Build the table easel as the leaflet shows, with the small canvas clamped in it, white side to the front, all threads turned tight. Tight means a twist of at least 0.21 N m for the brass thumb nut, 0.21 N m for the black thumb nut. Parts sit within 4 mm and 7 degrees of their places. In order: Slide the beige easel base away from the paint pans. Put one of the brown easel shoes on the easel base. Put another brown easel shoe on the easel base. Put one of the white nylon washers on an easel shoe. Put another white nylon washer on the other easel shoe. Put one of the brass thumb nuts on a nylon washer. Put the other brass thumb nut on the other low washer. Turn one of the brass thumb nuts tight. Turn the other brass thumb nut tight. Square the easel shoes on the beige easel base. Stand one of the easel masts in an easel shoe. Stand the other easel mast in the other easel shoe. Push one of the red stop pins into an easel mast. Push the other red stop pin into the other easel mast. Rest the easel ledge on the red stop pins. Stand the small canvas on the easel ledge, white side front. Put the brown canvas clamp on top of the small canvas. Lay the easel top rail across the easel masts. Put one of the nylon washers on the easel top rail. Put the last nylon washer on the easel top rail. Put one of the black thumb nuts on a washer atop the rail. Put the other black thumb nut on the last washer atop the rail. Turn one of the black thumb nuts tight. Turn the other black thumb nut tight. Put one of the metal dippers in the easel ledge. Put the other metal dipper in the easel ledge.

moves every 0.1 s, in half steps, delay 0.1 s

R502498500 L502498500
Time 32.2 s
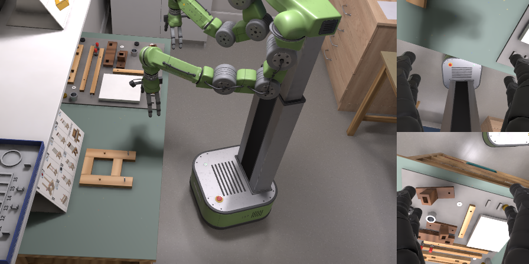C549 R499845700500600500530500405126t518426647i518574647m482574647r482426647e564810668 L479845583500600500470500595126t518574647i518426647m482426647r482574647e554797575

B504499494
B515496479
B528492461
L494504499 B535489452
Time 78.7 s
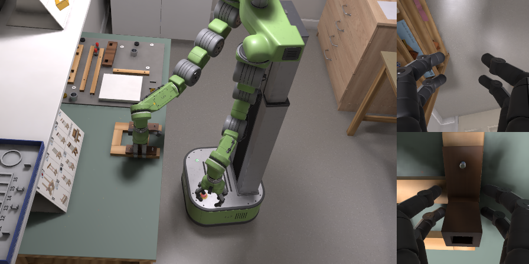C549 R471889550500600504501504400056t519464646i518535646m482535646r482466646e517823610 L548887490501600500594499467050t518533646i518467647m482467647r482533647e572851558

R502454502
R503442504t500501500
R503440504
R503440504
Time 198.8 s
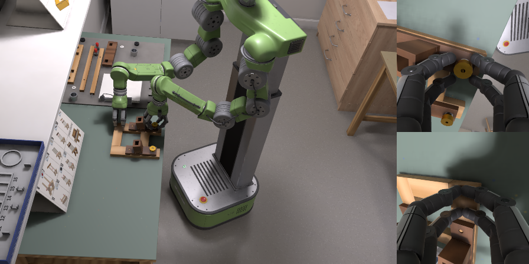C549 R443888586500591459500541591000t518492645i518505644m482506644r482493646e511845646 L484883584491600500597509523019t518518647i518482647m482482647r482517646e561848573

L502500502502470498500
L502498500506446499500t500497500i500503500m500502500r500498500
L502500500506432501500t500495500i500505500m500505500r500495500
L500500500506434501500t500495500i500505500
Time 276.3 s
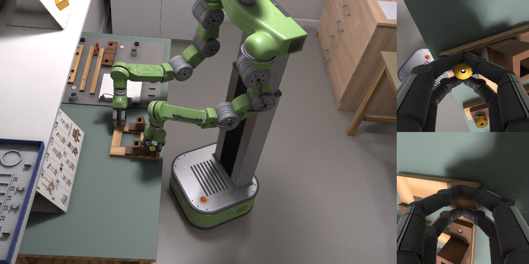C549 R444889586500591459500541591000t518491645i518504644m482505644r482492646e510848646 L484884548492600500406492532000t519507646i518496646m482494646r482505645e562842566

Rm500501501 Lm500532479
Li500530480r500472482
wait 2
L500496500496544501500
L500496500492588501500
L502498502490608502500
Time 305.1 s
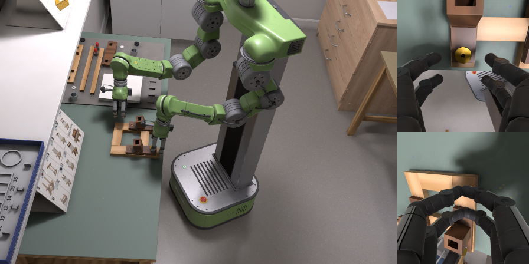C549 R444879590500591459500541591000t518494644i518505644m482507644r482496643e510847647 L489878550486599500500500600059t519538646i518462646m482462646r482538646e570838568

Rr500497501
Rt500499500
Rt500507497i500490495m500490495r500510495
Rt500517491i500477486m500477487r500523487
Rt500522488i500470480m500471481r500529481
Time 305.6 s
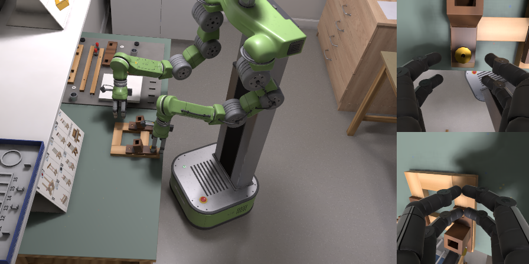C549 R444879590500591459500541591000t518492644i518506645m482508644r482494644e510847647 L489878550486599500500500600059t519538646i518462646m482462646r482538646e570838568

Rt500515492i500479487m500479488r500520488 L504492497500494500500
Rt500507497i500489495m500489495r500510495 L507482491502480500500
Rt500499500i500499500m500499500r500500501 L513476480506462499500
Rt500497500i500502501m500502501r500497501 L519476469508442499500
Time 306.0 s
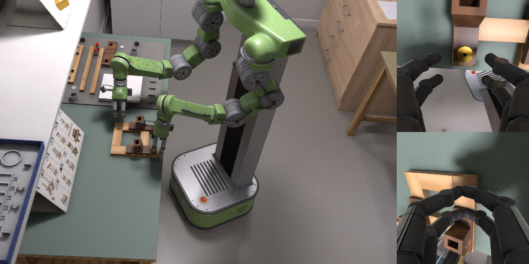C549 R444879590500591459500541591000t518494644i518505644m482506643r482496643e510847647 L489876550486599500493499600059t519538646i518462646m482462646r482538646e569838568

Rt500498500m500502501 L524478458510430498500
L529482451510426496500
Rt500509496i500487494m500489494r500512494 L530486449510426496500
Rt500519491i500475485m500476485r500524485 L532490446510424496500
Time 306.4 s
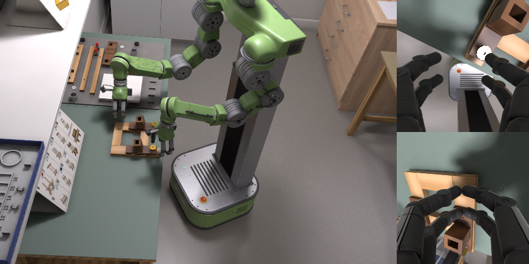C549 R444879590500591459500541591000t518491644i518506645m482508645r482493644e510847647 L494871541487599500449493586059t519538646i518462646m482462646r482538646e569837566

Rt500522488i500471480m500472481r500528481 L536492444508424497500
Rt500514493i500479488m500481489r500519489 L538494445508426497500
Rt500506497i500489494m500490496r500509496 L540496447508426497500e503494493
Rt500499500i500499500m500500501r500499501 L542496445508426497500e503494493
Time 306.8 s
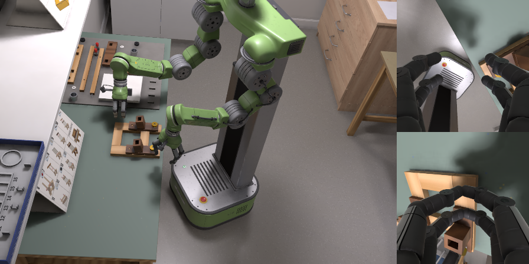C549 R444879590500591459500541591000t518495643i518504644m482506643r482496642e510847647 L501870530489599500411490545059t519538646i518462646m482462646r482538646e570837565

Rt500497501i500502501m500503502r500497502 L544498446506424497500e505496491
Rm500503501r500497501 L545500448506424497500e505496493
Rt500499500 L547498450506424497500e505496491
Rt500508496i500488494m500488494r500512494 L549500452506426497500e505500491
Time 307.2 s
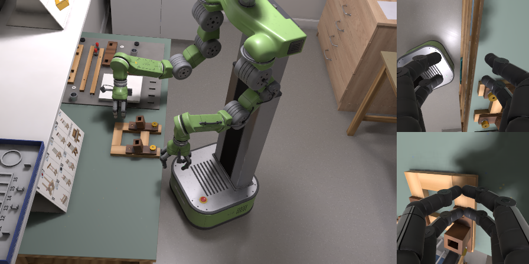C549 R444879590500591459500541591000t518491645i518506645m482509645r482493644e510847647 L510870518490600500401490491059t519538646i518462646m482462646r482538646e571836563

Rt500518490i500476484m500475485r500525485 L551502453506426497500e505500491
Rt500521488i500471480m500471481r500529481e500500500 L554502455506426497500e505494495
Rt500514493i500480488m500480489r500519489 L556504459506424497500e507498493
Rt500506497i500490495m500490496r500510496 L559506460505424495500e507500495
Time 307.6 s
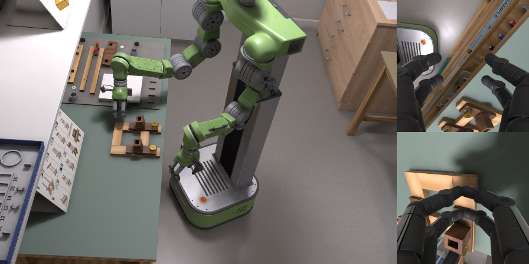C549 R444879590500591459500541591000t518494643i518504644m482506643r482496643e510847647 L520870508492600500420494440059t519538646i518462646m482462646r482538646e572835562

Rt500499500i500500501m500500501r500500501 L559506462503426495500e505502493
Rt500497501i500503502m500503502r500497502 L559504464503426495500e507500495
Rt500497501m500502501r500497501 L561506466504424497500e507500495
L564508468504424497500e507502495
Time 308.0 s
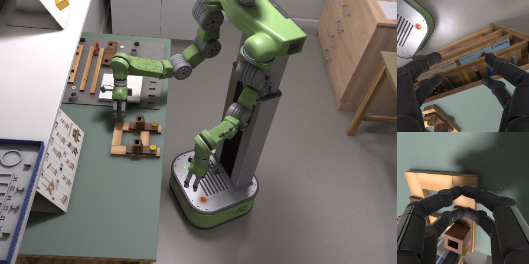C549 R444879590500591459500541591000t518492644i518506645m482508645r482494644e510847647 L533871500494600500464498407059t519538646i518462646m482462646r482538646e574836561

Rt500509496i500488493m500487494r500512494 L566510469503424495500e508502497
Rt500519490i500475484m500475485r500525485 L566510471501426496500e507502495
Rt500522488i500471480m500471481r500529481 L567510475501426496500e508500497
Rt500514493i500480488m500480488r500520488 L567512477502426498500e508500497
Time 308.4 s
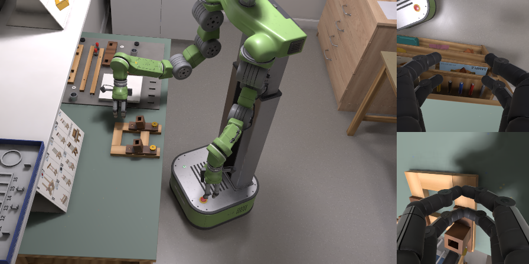C549 R444879590500591459500541591000t518494643i518504644m482506644r482495643e510847647 L546873493496600500518501402059t519538646i518462646m482462646r482538646e576836560

Rt500506497i500489495m500490495r500510495 L566512480502424498500e507500495
Rt500499500i500499500m500499500r500500501 L566514482501424496500e507504495
Rt500497501i500502501m500503501r500497501 L566516482501424496500e507506493
Ri500502501 L564518484502424498500e507508495
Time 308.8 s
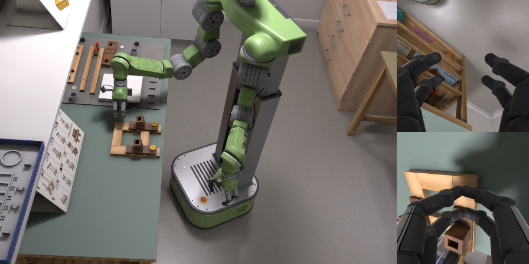C549 R444879590500591459500541591000t518493644i518505644m482507644r482495644e510847647 L560876488497600500567502426059t519538646i518462646m482462646r482538646e577836560

Re498500500 L561522486502424498500e507518493
Rt500509496i500488494m500487494r500512494 L555524489499426496500
Rt500518490i500475484m500475485r500525485 L545526491499436496500
Rt500521488i500471480m500471481r500529481 L532526495499452496500
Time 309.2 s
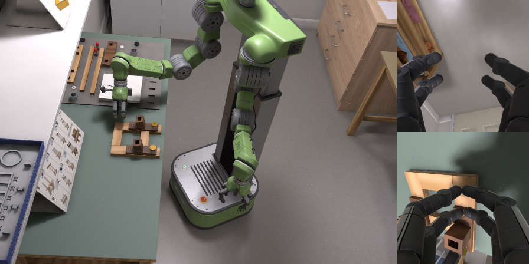C549 R444879590500591459500541591000t518492644i518506645m482508644r482494644e510847647 L573881485499600500596501472059t519538646i518462646m482462646r482538646e579840558

Rt500514493i500479488m500480489r500520489 L518522497500470498500
R500498502t500506497i500489495m500490495r500510495
Rt500499500i500499500m500499500r500500501 L502502502500496500500
Rt500497501i500502501m500502501r500497501
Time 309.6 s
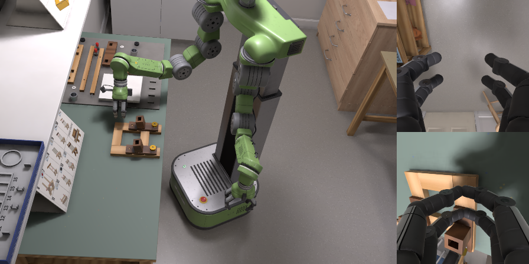C549 R444879590500591459500541591000t518494643i518505644m482506643r482496643e510847647 L577886484500600500600500497059t519538646i518462646m482462646r482538646e579844558

Ri500502501m500502501
hold
Rt500506498i500492497m500493497r500507497
Rt500515493i500479488m500480489r500520489
Rt500522488i500470480m500470481r500530481
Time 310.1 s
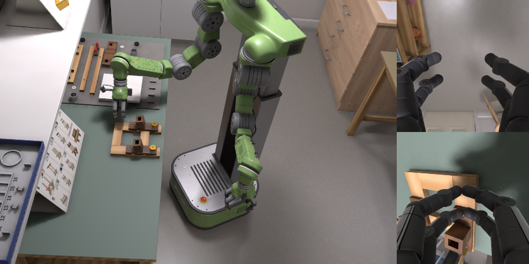C549 R444879590500591459500541591000t518493644i518505645m482507644r482494644e510847647 L577886484500600500600500497059t519538646i518462646m482462646r482538646e579844558

Rt500514493i500480488m500480489r500520489
Rt500506497i500489495m500490496r500510496
Rt500499500i500499500m500500501r500499501
Rt500497500i500502501m500502501r500498501
R500498502t500498500r500498500
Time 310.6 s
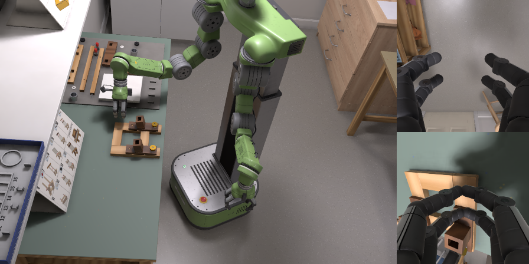C549 R444879590500591459500541591000t518493644i518505645m482507644r482494644e510847647 L577886484500600500600500497059t519538646i518462646m482462646r482538646e579844558

R494484513502508498500t500496501i500505501m500504501r500495501
R484464529505520491500t500490502i500512502m500511502r500488502
R466456556510534486500t500485502i500517502m500516502r500482502
R448460583513546482500t500487501i500515501m500515501
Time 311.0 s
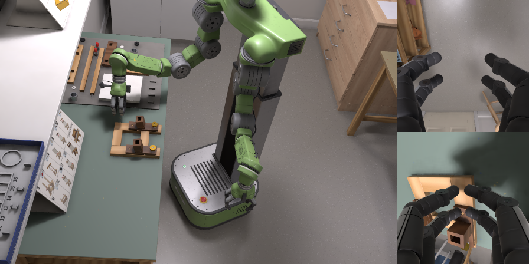C549 R441874594500592461510538592011t518486646i518512646m482514646r482487646e508846647 L577886484500600500600500497059t519538646i518462646m482462646r482538646e579844558

R439468599515550481500t500493500i500509500m500509500
R435476603516550483500t500498500m500503500r500497500
R434484606514550486500i500501500
R434488606514550486500t500501500i500499500m500499500r500501500
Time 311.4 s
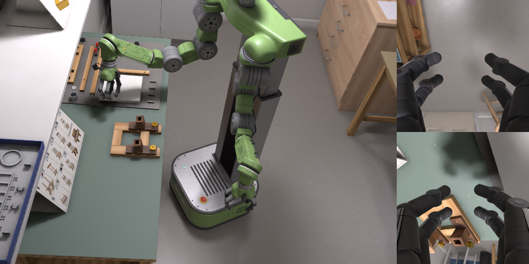C549 R428869615500596471547526585032t518476646i518524647m482525646r482475646e499838649 L577886484500600500600500497059t519538646i518462646m482462646r482538646e579844558

R434492608514550488500
R436496607515550490500t500501500m500498500r500502500
R436500605515550492500e449468526
R434502606515550492500t500501500
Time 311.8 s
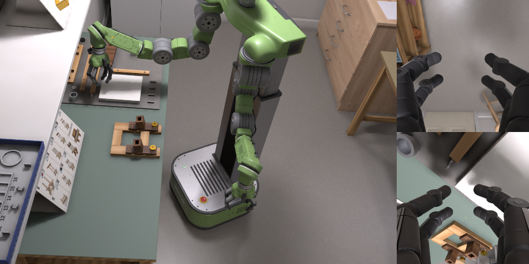C549 R414868637500598480576513564030t518477646i518523647m482524646r482477646e488832654 L577886484500600500600500497059t519538646i518462646m482462646r482538646e579844558

R434508606515550494500i500499499m500499500r500501500
R436514605515552496500
R437520603516554498500i500499500
R439528599516556499500
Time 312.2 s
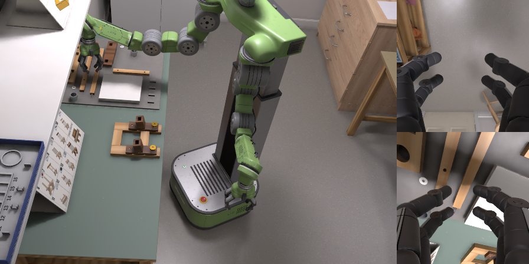C549 R400870660501600490595502532028t518478646i518522646m482522646r482478646e476825661 L577886484500600500600500497059t519538646i518462646m482462646r482538646e579843558

R452536578514548500500
R467540550510536500500
R484530525509520503500
R495512507505508503500
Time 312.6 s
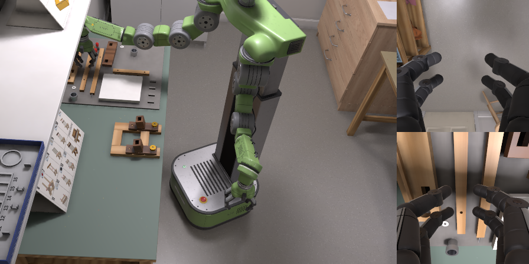C549 R390878675501600499600499501028t518478646i518522647m482522646r482478646e467821667 L577885484500600500600500497059t519538646i518462646m482462646r482538646e579843558

hold
hold
hold
hold
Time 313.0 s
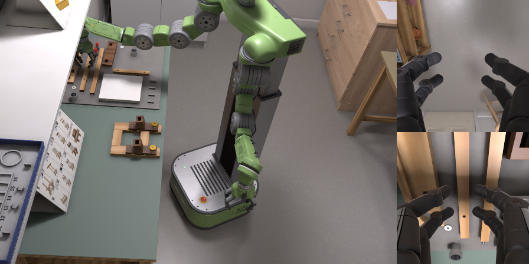C549 R390878675500600500600500500028t518478646i518522647m482522646r482478646e466822667 L577885484500600500600500497059t519538646i518462646m482462646r482538646e579843558

hold
R504500497
hold
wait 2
R502516502
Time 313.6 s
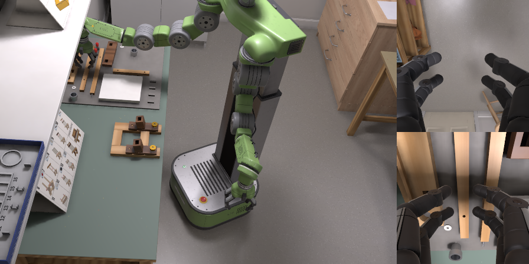C549 R390878674500600500600500500028t518478646i518522647m482522646r482478646e467822666 L577885484500600500600500497059t519538646i518462646m482462646r482538646e579843558

R502534502
R502544502
R502544502
R502538502
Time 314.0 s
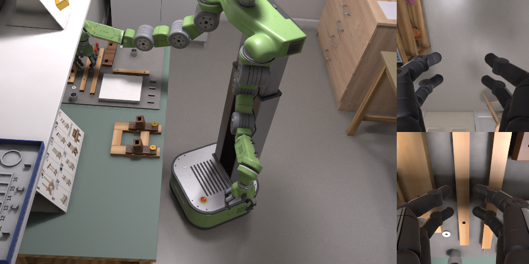C549 R390885675500600500600500500028t518478646i518522647m482522646r482478646e467824666 L577885484500600500600500497059t519538646i518462646m482462646r482538646e579843558

R502528500
R502514500
hold
hold
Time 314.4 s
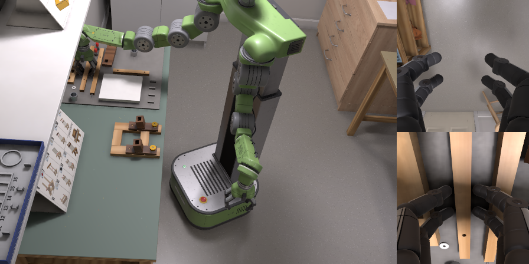C549 R390891675500600500600500500028t518478646i518522647m482522646r482478646e467825666 L577885484500600500600500497059t519538646i518462646m482462646r482538646e579843558

Rt500502500i500497500m500498500r500502500
Rt500504500i500495500m500495500r500504500
Rr500504500
Rt500504500i500495500m500495500r500504500
Rt500504500i500495500m500495500r500504500
